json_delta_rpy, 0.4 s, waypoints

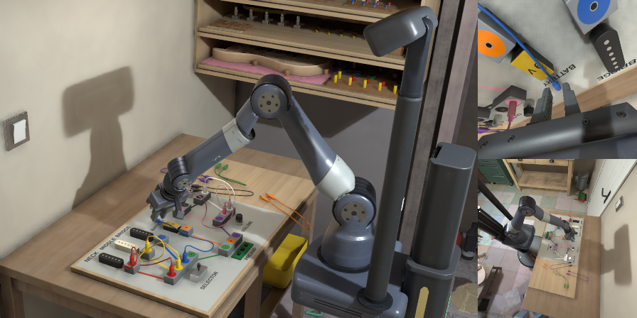R 621 83 47, 47 -21 -86, 41 91 0, 20. Base. Camera -272 1505 1035, 37 -82 -43, -90 -43 5

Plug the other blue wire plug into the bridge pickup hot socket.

{"arm": {"position": {"x": 0.1, "y": 0.4, "z": -10.1}, "rotation": {"roll": -0.1, "pitch": 0.0, "yaw": 0.1}}, "base": {"forward": 0.3, "left": 0.4, "turn_left": 0.0}}
